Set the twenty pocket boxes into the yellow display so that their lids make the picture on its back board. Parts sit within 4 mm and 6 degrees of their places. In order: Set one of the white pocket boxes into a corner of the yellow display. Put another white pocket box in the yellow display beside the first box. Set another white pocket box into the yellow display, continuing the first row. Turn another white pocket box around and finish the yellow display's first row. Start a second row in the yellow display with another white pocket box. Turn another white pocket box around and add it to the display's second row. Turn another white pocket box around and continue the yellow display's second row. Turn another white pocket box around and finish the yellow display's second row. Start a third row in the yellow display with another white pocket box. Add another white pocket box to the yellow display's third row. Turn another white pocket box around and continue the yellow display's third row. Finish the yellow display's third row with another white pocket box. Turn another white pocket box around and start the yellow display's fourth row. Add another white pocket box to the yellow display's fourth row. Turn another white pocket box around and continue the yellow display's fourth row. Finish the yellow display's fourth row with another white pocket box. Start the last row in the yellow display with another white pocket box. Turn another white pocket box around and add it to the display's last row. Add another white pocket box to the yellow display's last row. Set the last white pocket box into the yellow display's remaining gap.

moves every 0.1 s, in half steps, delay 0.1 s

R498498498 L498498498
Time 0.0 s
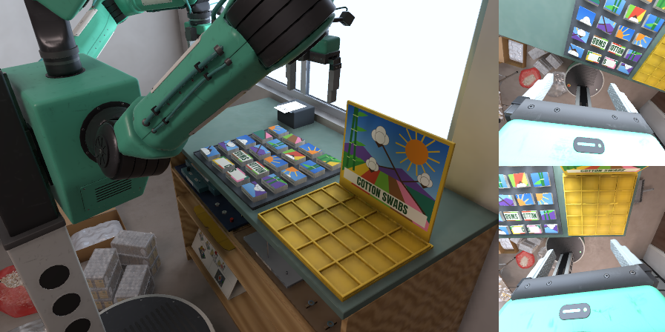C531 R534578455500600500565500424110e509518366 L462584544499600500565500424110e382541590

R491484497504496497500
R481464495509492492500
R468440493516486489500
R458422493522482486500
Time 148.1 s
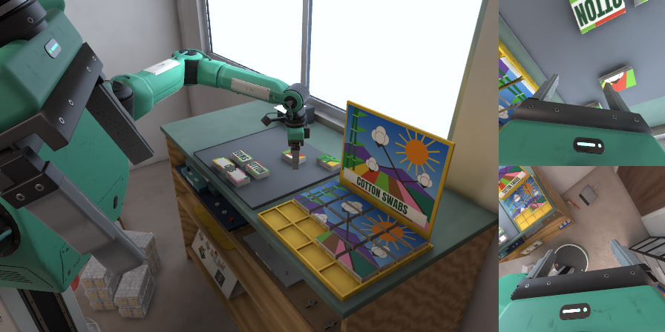C531 R481543308537592514516509402110e389525250 L530656519500600501496499600090e445585552

L503504583498430498500
L508502557500450498500
L512500532500470500500
L508500513500486500500
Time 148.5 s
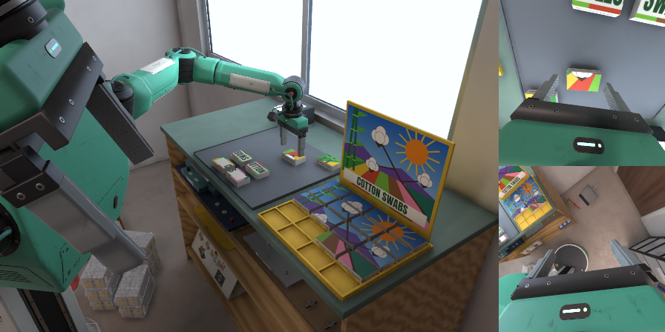C531 R481543308537592514516508402110e390525250 L531657537500600500447500585090e441584553

hold
hold
hold
hold
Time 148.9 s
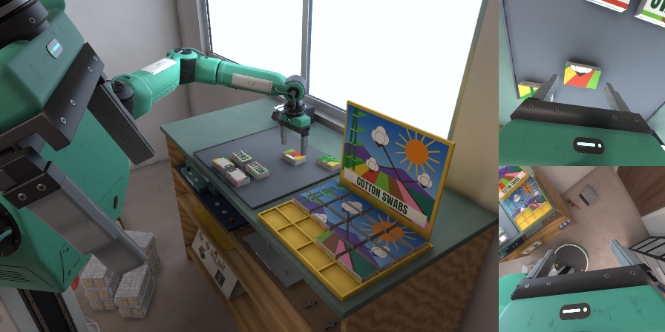C531 R481543308537592514516508402110e390525250 L532658539500600500442500581090e442584553

L498496498
L497496496
hold
L497498496
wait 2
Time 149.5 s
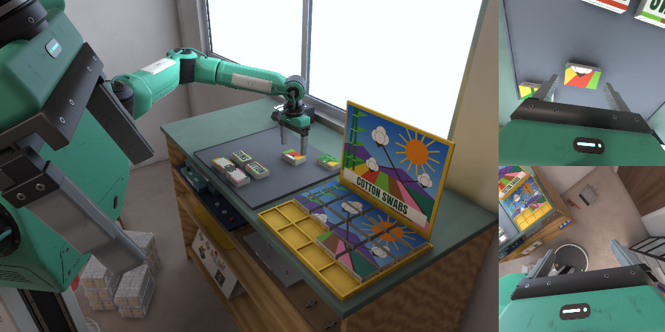C531 R481543308537592514516508402110e390525250 L532657538500600500442500581090e442584553

L498512500
L500528500
L500532498
L500526498502500500497
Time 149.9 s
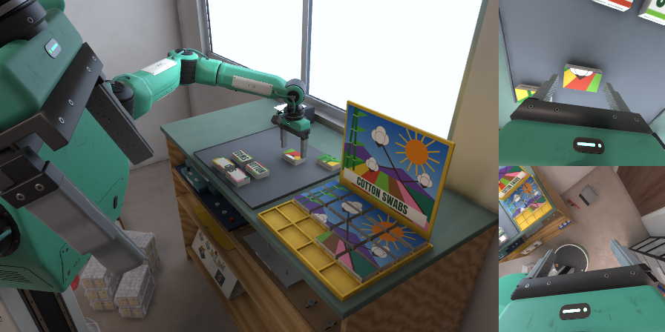C531 R481543308537592514516508402110e390525250 L532661539500600500442500581090e443585553

L498514498
L498504498500500500497
L498498498500500500497
L498498498500500500497
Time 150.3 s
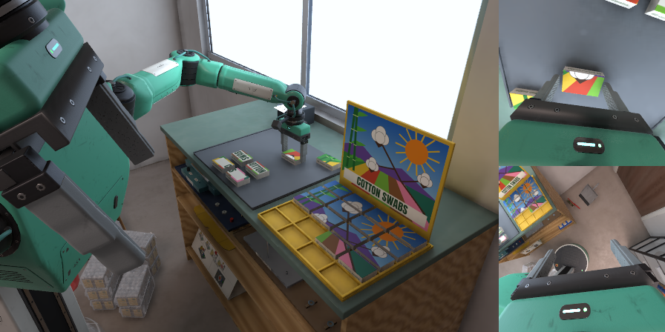C531 R481543308537592514516508402110e390525250 L532664539500600500442500581084e444586552

L498498498500500500497
L498498500500500500497
L498496500500500500497
L498496498500500500497
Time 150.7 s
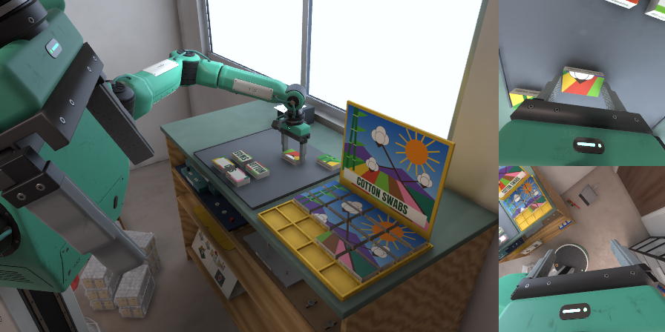C531 R481543308537592514516508402110e390525250 L532665539500600500442500581078e444586552

L498496498500500498497
L498498498500500498497
L498498500500500500497
hold
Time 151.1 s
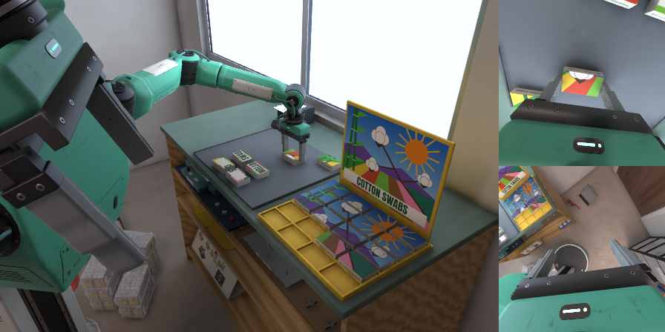C531 R481543308537592514516508402110e390525250 L532664539500600500442500581075e443585552

L500498498500500500497
L498494498
L497476496500502500500
L493456495500506500500
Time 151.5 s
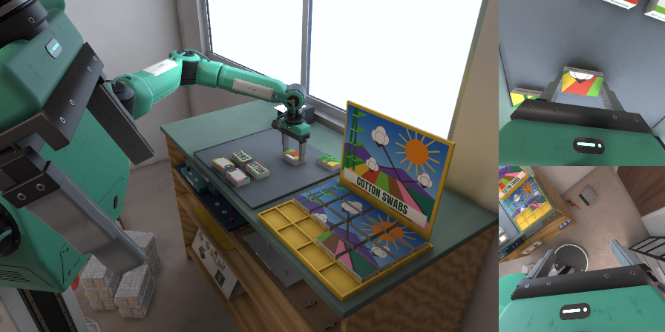C531 R481543308537592514516508402110e390525250 L532664539500600500442500581074e443586552

L486450480500524500500
L477458461500544502500
L477472437503564504500
L484484420503578504500
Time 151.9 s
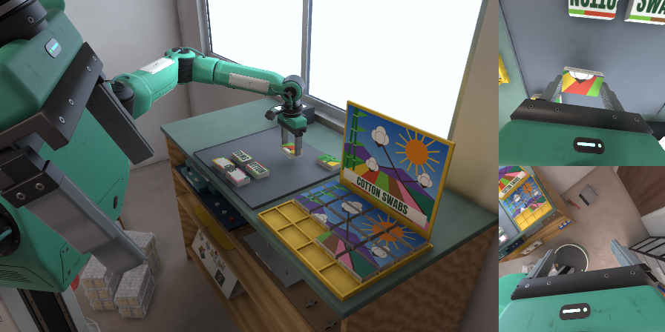C531 R481543308537592514516508402110e390525250 L529655533499600500462499592074e441584553

L492494410503588504500e529500493
L498498407503590504500e541502489
L502498406505590503500e548506485
L504498406505592503500e550508483
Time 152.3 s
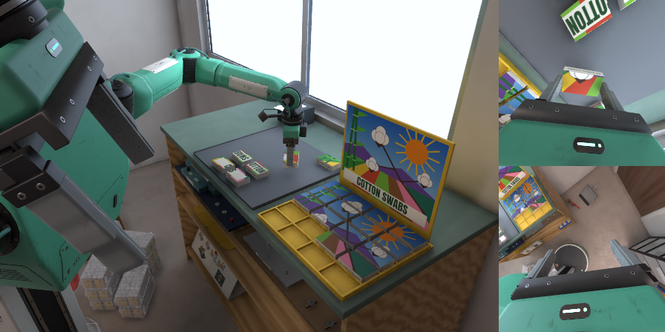C531 R481543308537592514516508402110e390525250 L528654514498600504525497597074e445584552

L506496408504592501500
L508498407504590501500
L510498407504590501500
L510498405504590499500
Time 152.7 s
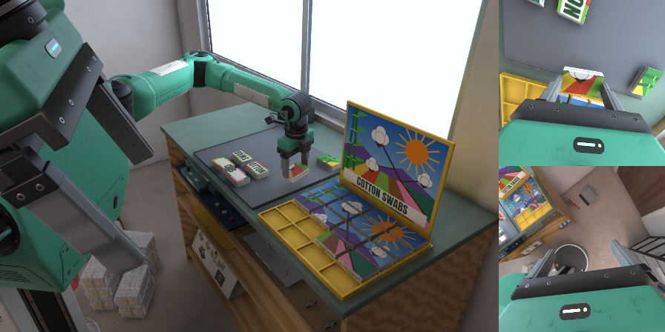C531 R481543308537592514516508402110e390525250 L530654495501600508580494560074e455586548

L510498405504592499500e558506469
L510498407504592497500e559502465
L512498406504590497500e557500466
L512498405504590497500
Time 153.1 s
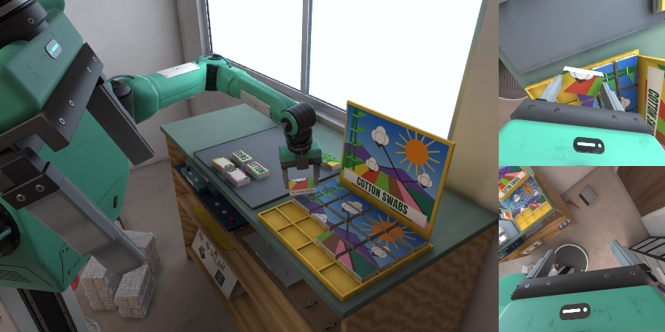C531 R481543308537592514516509402110e389525250 L532654475508599508600492497074e467587542

L509498403501590496500
L508502405499590496500
L505504414501582496500
L505506424501572496500
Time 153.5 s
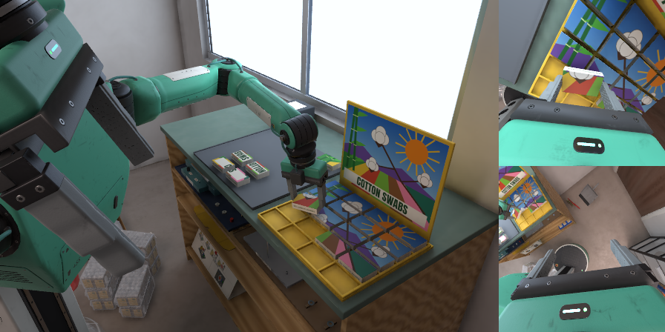C531 R481543308537592514516508402110e389525250 L534654455514599502577490436074e478588534

L501506447500550498500
L500504467498530498500
L498502486500514500500
hold
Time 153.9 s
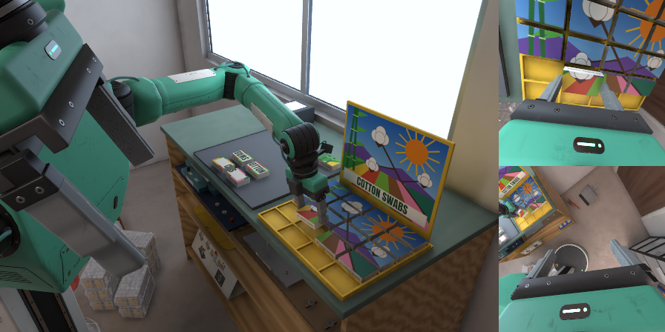C531 R481543308537592514516509402110e389525250 L535656444516599497552489415074e484590529

L498498500500500500500
L498498502
hold
hold
L498498502
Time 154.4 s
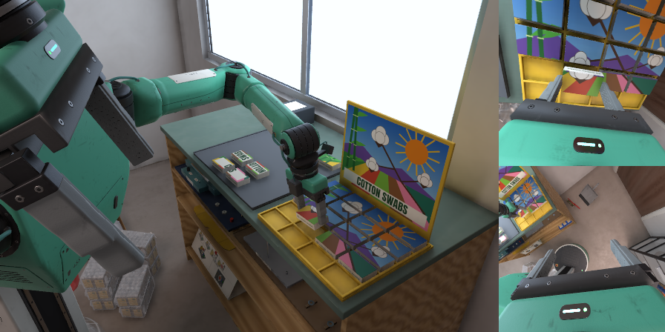C531 R481543308537592514516509402110e389525250 L535656444515599497551490415074e485590528

L499500504
hold
hold
hold
L498514500
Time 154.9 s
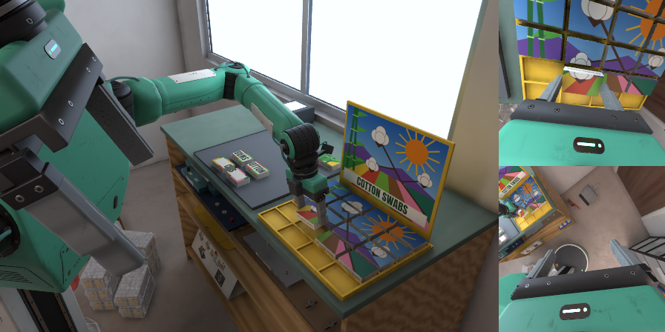C531 R481543308537592514516509402110e389525250 L535656445515599497551490415074e484590528

L496528501502500502500
L496526501
L498514500
L496508501
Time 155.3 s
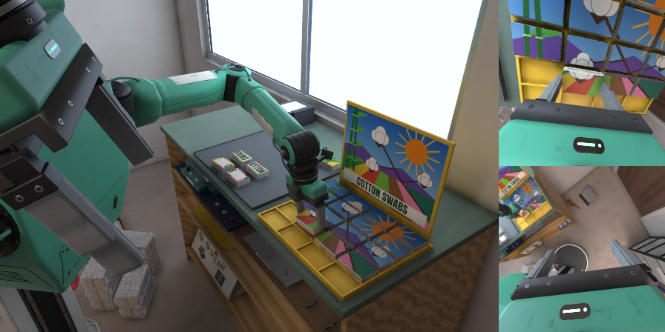C531 R481543308537592514516509402110e389525250 L535661445515599498551491415074e485592528

L492508501498500500500
L494510503492502512500e498498502
L498510502487502521516
L501508504491502516500
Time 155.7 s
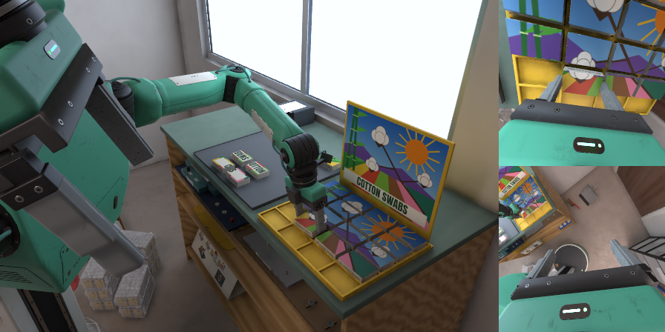C531 R481543308537592514516509402110e389525250 L534663445512599496551490415074e484592528

hold
hold
L498494500500500500500
L500480502
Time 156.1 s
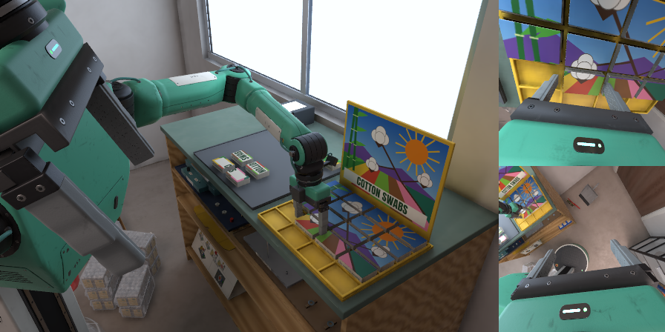C531 R481543308537592514516509402110e389525250 L534664445504600491551490415090e484592528

L501468508
L505464526
L506470548500498502500
L505480574502498502500
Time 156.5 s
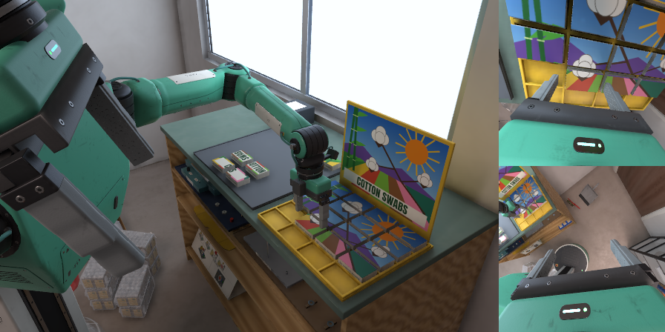C531 R481543308537592514516509402110e389525250 L535659448504600491551490415090e483591530

L500490591502498502500
L492494601502498502500
L486496604504498501500
L484498604504498501500
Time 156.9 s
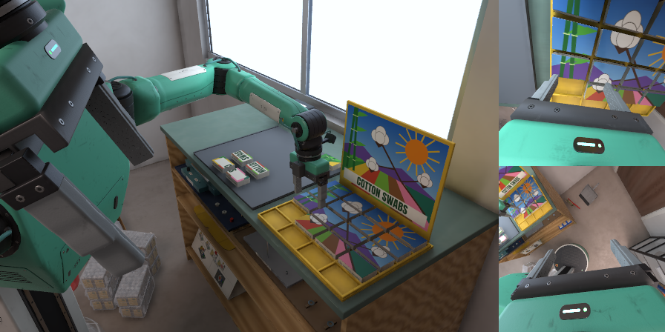C531 R481543308537592514516509402110e389525250 L535656465503600493553492415090e473588538

L486500604
L494500603502498502500e446484530
L502498603504498501500
L518496600504498501500
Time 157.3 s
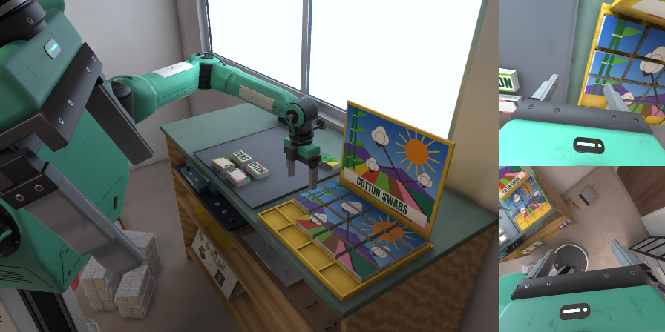C531 R481543308537592514516509402110e389525250 L533656487502600495554494416090e459586546

L529498596504498501500
L544498590504498501500
L555498584504498501500
L566498576502498502500
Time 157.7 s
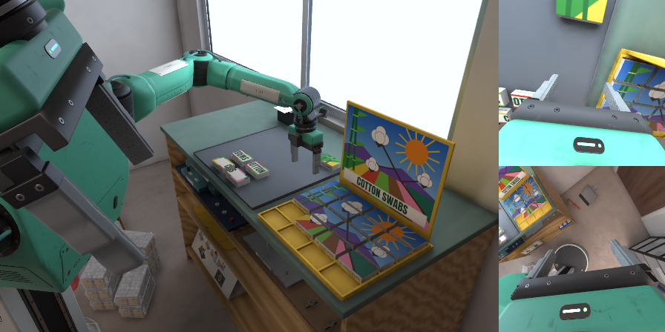C531 R481543308537592514516509402110e389525250 L539656508501600497555497416090e456585548

L571500569502498502500
L569502557504498499500
L563502546504498499500
L546502528
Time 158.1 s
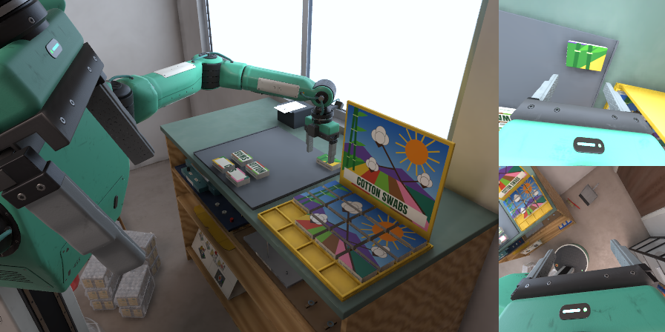C531 R481543308537592514516508402110e389525250 L554657523500600498556499417090e464587544

L527502516
L511500506502500500500
hold
hold
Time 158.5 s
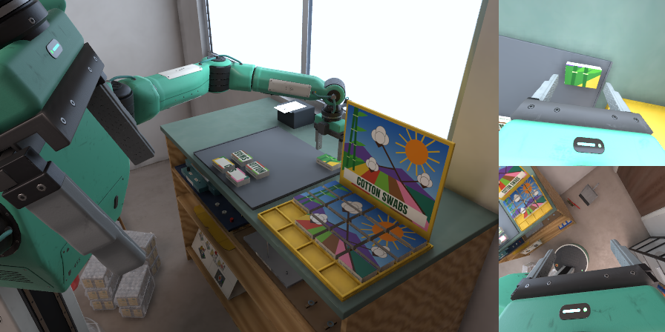C531 R481543308537592514516508402110e389525250 L561658528500600499556500417090e470588540

hold
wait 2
L500496498
hold
hold
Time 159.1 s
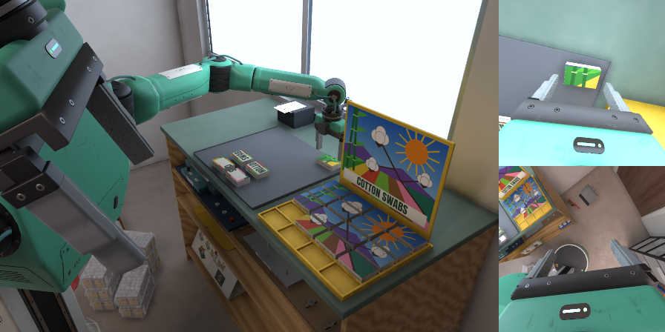C531 R481543308537592514516508402110e389525250 L562657527500600500556500417090e470588540

hold
L498512498
L498528498500498500500e507502495
L498534500
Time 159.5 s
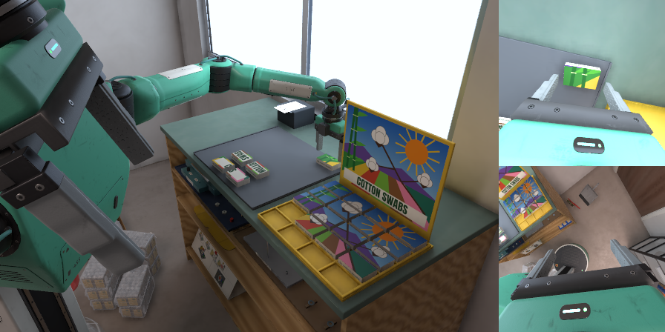C531 R481543308537592514516508402110e389525250 L562659527500600500557500418090e471588540

L500526500
L498516498
hold
hold
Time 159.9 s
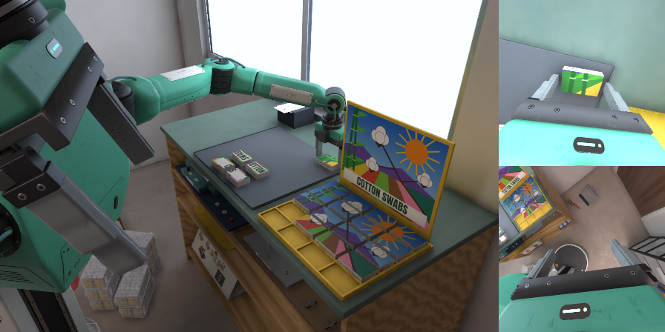C531 R481543308537592514516508402110e389525250 L562665527500600500557500418090e472589539

L498496498500500500497
hold
L500498498502500500497
hold
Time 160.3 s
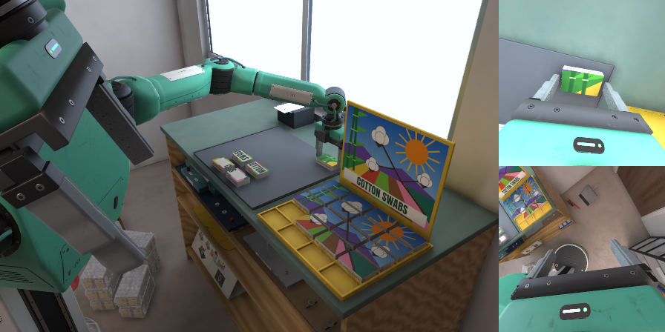C531 R481543308537592514516508402110e389525250 L562664527500600500557500418084e472589539

L498498498500500498497
hold
L498496500500500500497
hold
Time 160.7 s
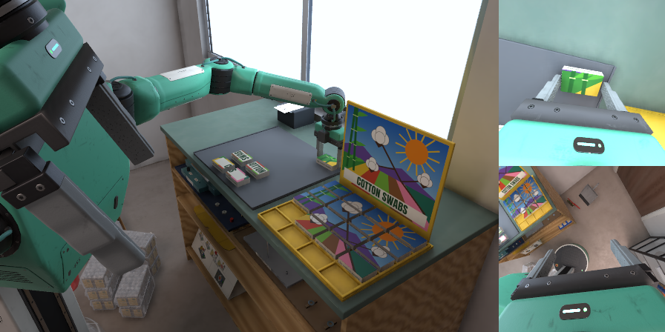C531 R481543308537592514516508402110e389525250 L562665527500600500557500418078e471589539

L498498498500500500497
hold
L498498498500500500497
hold
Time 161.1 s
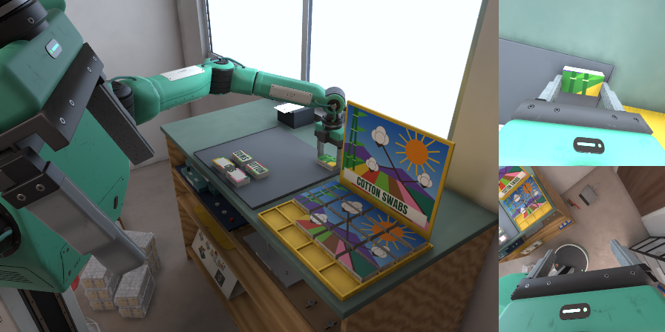C531 R481543308537592514516508402110e389525250 L562664527500600500557500418075e471589539

L498494500
L496476499500500500497
L491456495
L476450482500500498500
L458458469499502496500
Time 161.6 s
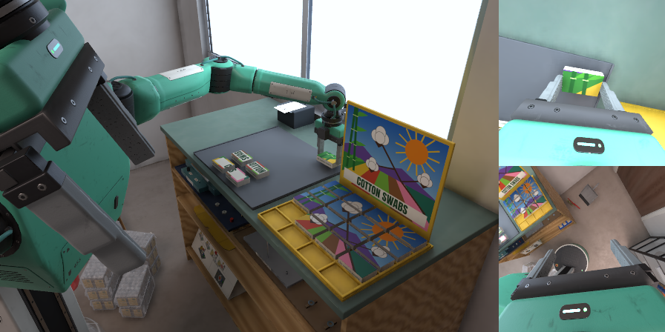C531 R481543308537592514516508402110e389525250 L561660527500600500557500418074e471588540

L442472447499502494500
L435484430499502494500
L436494416499502494500
L441498409499502494500
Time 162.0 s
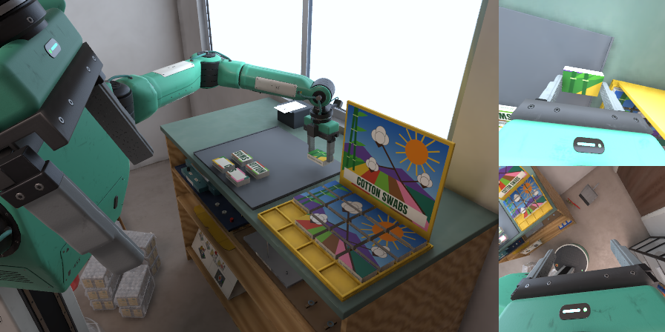C531 R481543308537592514516508402110e389525250 L550654517504600500556498417074e461586545

L446498402499502494500
L452498399497504494500
L454498399497504494500e509496496
L456500398497502494500
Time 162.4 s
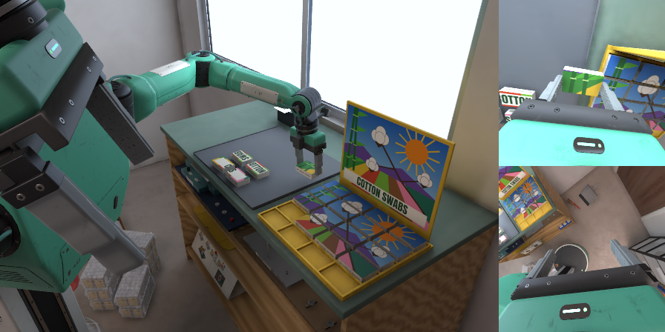C531 R481543308537592514516508402110e389525250 L539654497508600499554495416074e457586547

L458500398499502494500
L458502400499504494500
L460504410497504494500
L462506423497502494500
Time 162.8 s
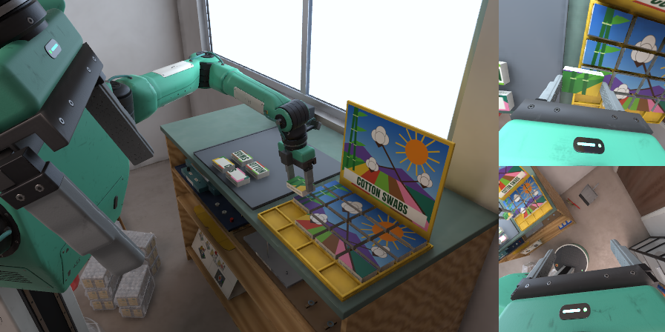C531 R481543308537592514516508402110e389525250 L530654476513599498552492415074e462586545

L472506446
L480504467
L489502486
hold
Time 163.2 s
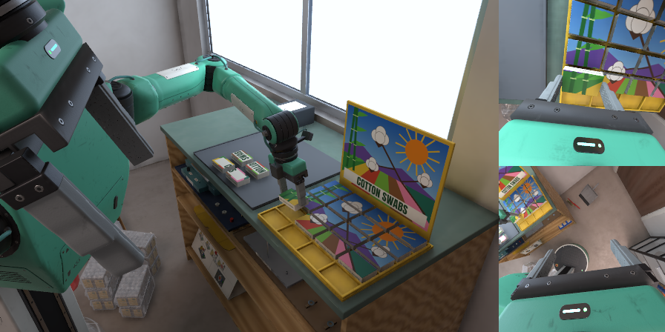C531 R481543308537592514516509402110e389525250 L524656463515599497551490415074e466588542

hold
hold
L500498500500500498500
L500500500
L498514498502500500500
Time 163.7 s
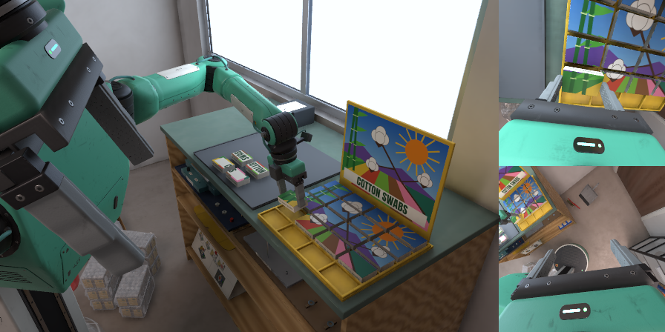C531 R481543308537592514516509402110e389525250 L524656463515599497551489415074e466588542

L498526498502500502500
L498524498502502502500
L498514500
L494508501
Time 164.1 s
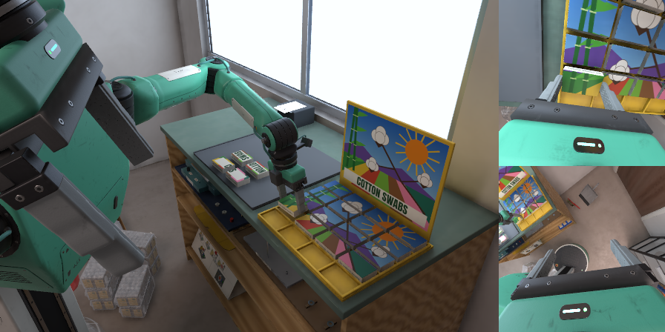C531 R481543308537592514516509402110e389525250 L524660463515599498551491415074e468589541

L490506502498500502500
L494510501494500511500
L500512502487502521516
L502508502491502516500
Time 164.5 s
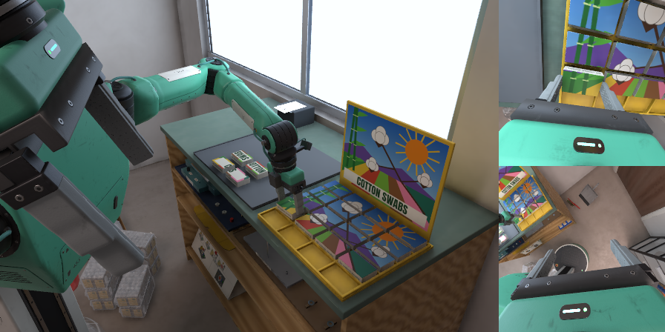C531 R481543308537592514516509402110e389525250 L523662463511599496551491414074e468590541

L500500500
hold
L498494500
L496482503
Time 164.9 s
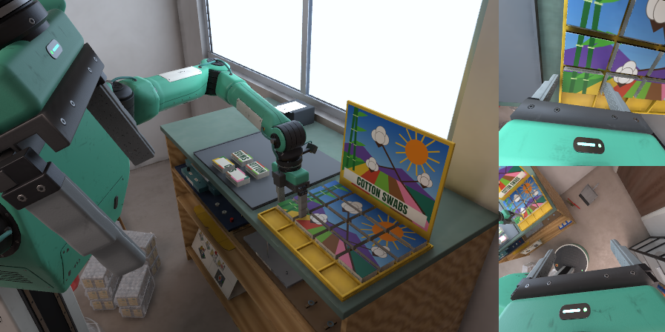C531 R481543308537592514516509402110e389525250 L523664463504600492551491414090e468590541

L493468505e491484508
L481466520
L466472537500498502500
L451482555503498504500
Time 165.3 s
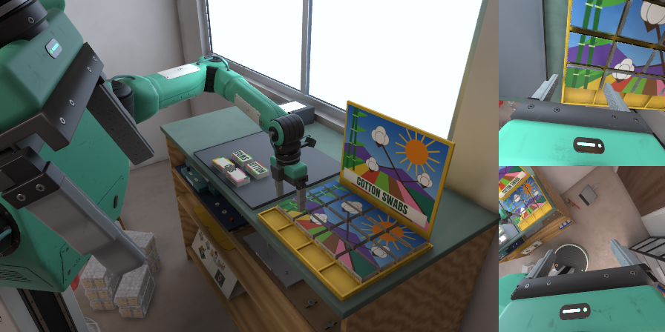C531 R481543308537592514516509402110e389525250 L522659464504600492551491414090e465588543

L441488569
L434496577504500501500
L430498577504498501500
L430498577505498503500
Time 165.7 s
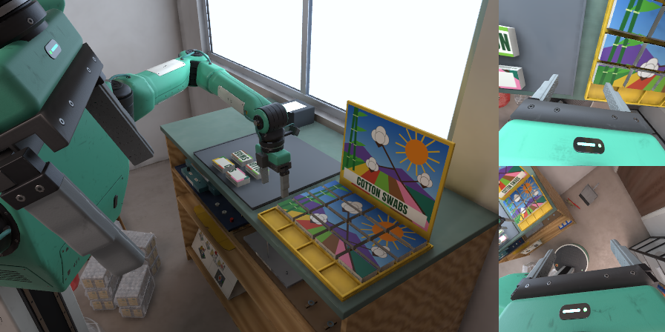C531 R481543308537592514516509402110e389525250 L510656478503600494552493415090e449585551

L432498577505498503500
L432500577505500503500
L432502577505500503500e399486514
L438502572505498503500
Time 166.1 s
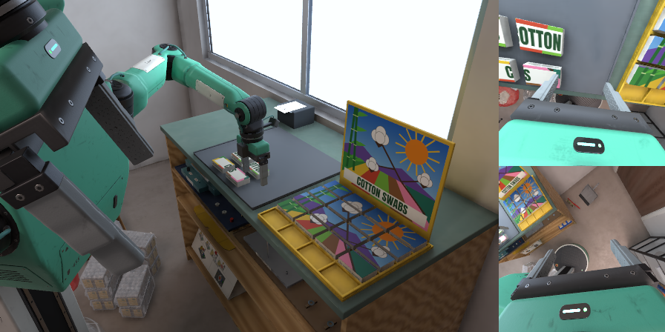C531 R481543308537592514516509402110e390525250 L496656494502600497553497415090e427580556

L446502560504498501500
L461504542
L476504525
L490502510
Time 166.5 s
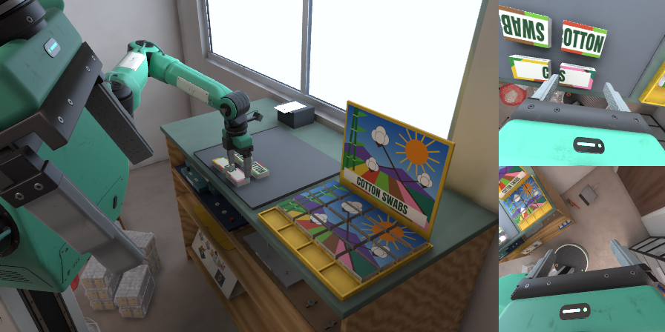C531 R481543308537592514516508402110e390525250 L485657507501600499554499416090e410578556

hold
L498498500
hold
L498500500
L498512498
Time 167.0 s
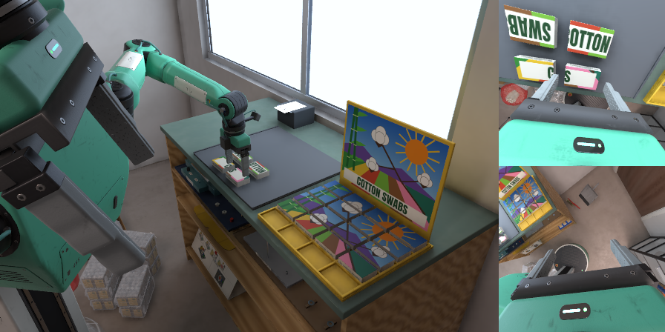C531 R481543308537592514516508402110e390525250 L484657509500600500553499415090e408577556

L495526497
L495534497
L498530498
L498518498
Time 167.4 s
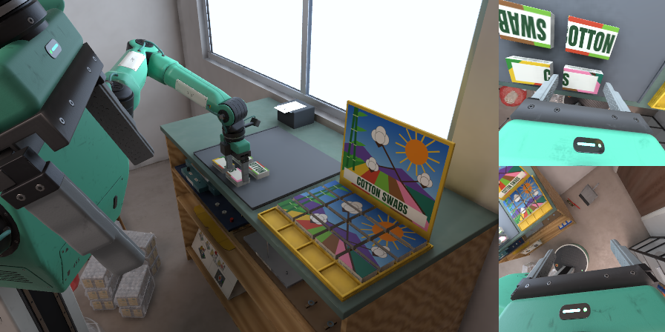C531 R481543308537592514516508402110e390525250 L484663508500600500554500416090e410577556

hold
hold
L498496500502500500497
hold
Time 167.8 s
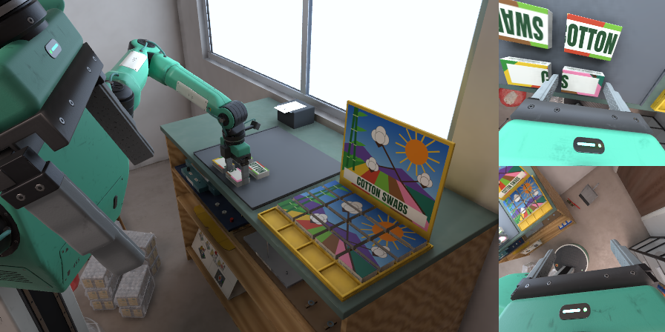C531 R481543308537592514516508402110e390525250 L483665508500600500554500416090e411577556

L498498500500500500497
hold
L498500500500500500497
hold
